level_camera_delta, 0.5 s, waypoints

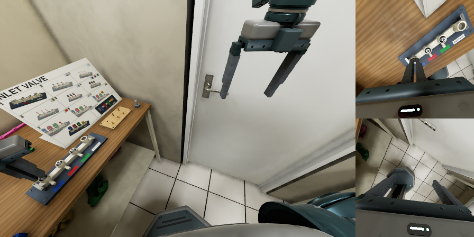R 204 198 300, 0 100 0, 100 0 6, 128. L -496 441 148, 0 100 0, 77 0 64, 8. Base. Camera 514, 0 72 70, 100 0 0

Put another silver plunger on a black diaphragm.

R500500500499500500500 L500488500500500500508 B500500499
